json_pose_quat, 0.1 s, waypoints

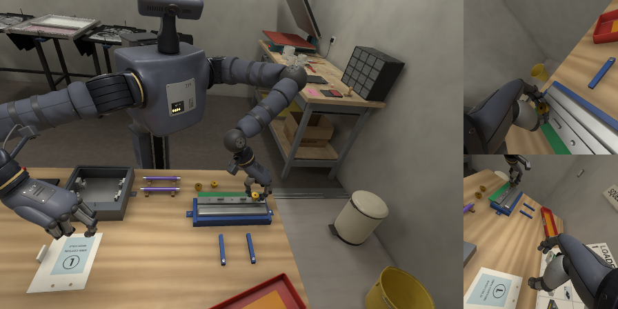R 326 -464 200, 0 0 -100, 80 60 1, 62, tips 15 8 125, 24 86 125, 6 86 125, -10 40 66, -22 39 60. L 486 24 67, -1 0 -100, -87 -49 0, 20, tips 15 -30 124, 23 -64 125, 6 -65 125, -10 -43 56, -22 -42 51. Base. Camera 733 -495 670, -46 64 -61, 74 66 13
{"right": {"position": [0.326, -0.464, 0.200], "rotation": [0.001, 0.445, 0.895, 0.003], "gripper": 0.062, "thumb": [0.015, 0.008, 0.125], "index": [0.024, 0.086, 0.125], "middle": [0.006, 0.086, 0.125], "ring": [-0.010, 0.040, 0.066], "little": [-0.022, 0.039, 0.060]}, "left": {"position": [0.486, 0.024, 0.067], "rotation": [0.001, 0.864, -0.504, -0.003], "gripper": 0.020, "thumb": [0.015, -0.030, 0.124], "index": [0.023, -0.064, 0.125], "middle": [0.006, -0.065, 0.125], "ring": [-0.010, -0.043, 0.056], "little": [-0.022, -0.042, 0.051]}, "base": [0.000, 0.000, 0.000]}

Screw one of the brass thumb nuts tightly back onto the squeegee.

{"right": {"position": [0.327, -0.463, 0.200], "rotation": [0.001, 0.448, 0.894, -0.001], "gripper": 0.064, "ring": [-0.010, 0.040, 0.065], "little": [-0.021, 0.039, 0.060]}, "left": {"position": [0.487, 0.025, 0.068], "rotation": [0.000, 0.782, -0.623, 0.000], "gripper": 0.006, "thumb": [0.015, -0.043, 0.120], "index": [0.023, -0.059, 0.124], "middle": [0.006, -0.059, 0.123], "ring": [-0.010, -0.042, 0.056], "little": [-0.021, -0.041, 0.052]}}
